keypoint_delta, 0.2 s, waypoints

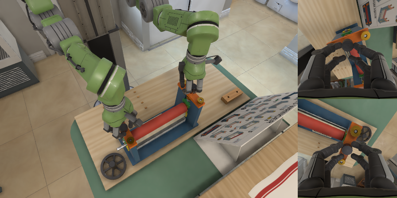R -103 559 258, 0 100 0, -57 0 -82, 19, tips 18 -17 146, 18 17 147, -18 17 146, -18 -17 147. L 135 546 411, 1 100 0, 16 0 -99, 24, tips 18 20 146, 18 -19 146, -18 -10 143, -18 11 143. Base. Camera 800, -2 83 55, 100 3 0

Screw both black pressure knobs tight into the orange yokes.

R500506500497499496503500505t500505500i500495500m500496500r500505500 L501510499496500517501499488t500494498i500509497m500500500r500501500 B500499500
